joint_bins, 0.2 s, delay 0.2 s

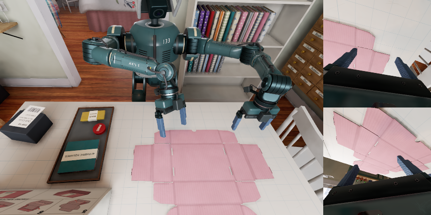R joints 109 4 -99 75 82 -69 30, 581 73 121, 53 16 -84, -63 73 -26, 110. L joints 104 52 -95 70 94 -94 18, 560 387 90, 9 0 -100, 0 100 0, 110. Torso joints 266. Base. Camera 902 3 584, -67 4 -74, 3 100 3

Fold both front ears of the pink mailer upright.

122 134 131 116 144 108 152 255 128 129 128 129 128 128 128 255 128 128 128 128
